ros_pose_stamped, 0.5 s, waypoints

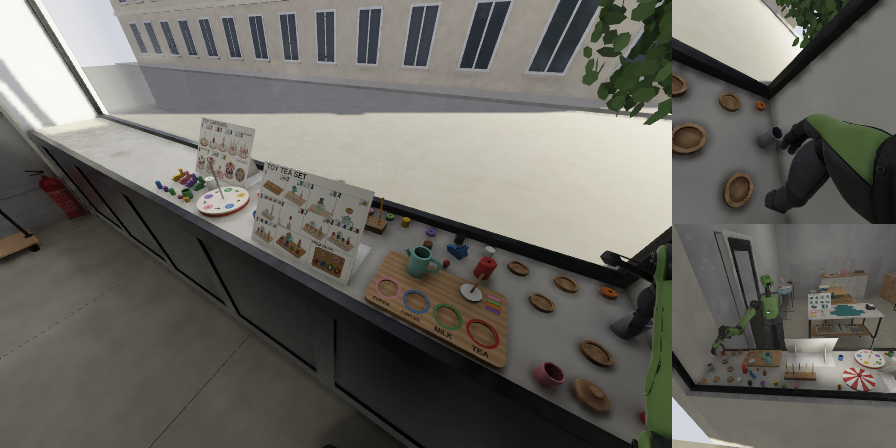R 568 -498 142, -16 -14 -98, 67 -74 0, 65, tips 15 7 124, 23 87 125, 6 87 125, -10 40 66. Base. Camera 134 29 599, 73 26 -64, 34 -94 0
pose: {position: {x: 0.5682, y: -0.4983, z: 0.1420}, orientation: {x: 0.927, y: 0.359, z: -0.100, w: 0.038}}
gripper: {position: 0.0650}
thumb: {thumb_x: 0.0150, thumb_y: 0.0067, thumb_z: 0.1243}
index: {index_x: 0.0234, index_y: 0.0865, index_z: 0.1254}
middle: {middle_x: 0.0060, middle_y: 0.0868, middle_z: 0.1251}
ring: {ring_x: -0.0103, ring_y: 0.0400, ring_z: 0.0660}
base: {forward: 0.0000, left: 0.0000, turn_left: 0.000}

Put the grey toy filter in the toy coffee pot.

pose: {position: {x: 0.5664, y: -0.4978, z: 0.1437}, orientation: {x: 0.927, y: 0.359, z: -0.098, w: 0.038}}
gripper: {position: 0.0649}
thumb: {thumb_x: 0.0151, thumb_y: 0.0066, thumb_z: 0.1244}
index: {index_x: 0.0234, index_y: 0.0864, index_z: 0.1254}
middle: {middle_x: 0.0068, middle_y: 0.0874, middle_z: 0.1250}
ring: {ring_x: -0.0103, ring_y: 0.0400, ring_z: 0.0653}
base: {forward: 0.0232, left: -0.0004, turn_left: -0.033}
